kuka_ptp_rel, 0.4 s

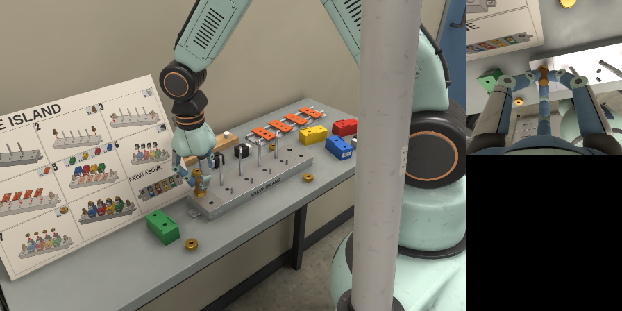R joints -26 22 118 -10 36 166, 366 178 69, -1 -5 -100, -66 -75 4, 14, tips 0 -15 147, 12 7 146, -14 8 147. Torso joints 280. Base. Camera -241 555 586, 66 -52 -54, -63 -78 -3

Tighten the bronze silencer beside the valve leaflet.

PTP_REL {A1 0.25, A2 0.00, A3 0.06, A4 0.59, A5 -0.22, A6 0.26}
GRIP(27.1)
SET_thumb({thumb_x -0.5, thumb_y -10.5, thumb_z 0.7})
SET_index({index_x 10.5, index_y 4.7, index_z 1.4})
SET_middle({middle_x -9.6, middle_y 6.0, middle_z 1.5})
